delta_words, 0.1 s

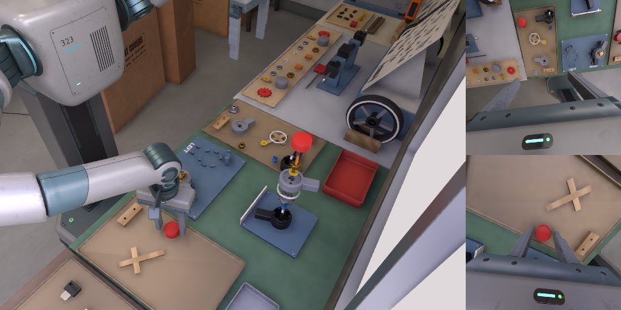R -130 813 475, 0 100 0, -97 -1 23, 55. L 62 508 890, 0 100 0, -55 0 -83, 128. Base. Camera 1642, 3 74 67, 100 -4 0

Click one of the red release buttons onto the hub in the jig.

R down 3 away 1 tipaway 0 L right 0 B500500500
